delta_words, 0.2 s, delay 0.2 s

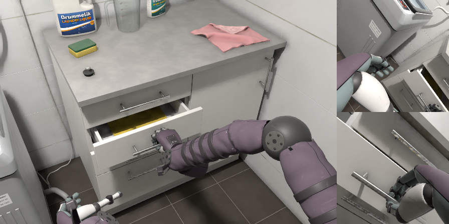R -31 863 811, -26 82 50, -40 -57 72, 0, tips 15 43 137, 20 54 139, 4 53 139, -13 59 135, -28 56 121. L -175 674 462, 36 36 86, 89 -41 -21, 114, tips 15 24 137, 21 -109 141, 4 -109 141, -13 -110 136, -28 -111 118. Camera 886, 1 65 76, 100 -1 0

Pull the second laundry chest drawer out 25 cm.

R right 47 up 4 near 88 tipnear 1t504528486i499483492m501493495r501494498l500496499 L right 0 tipaway 0
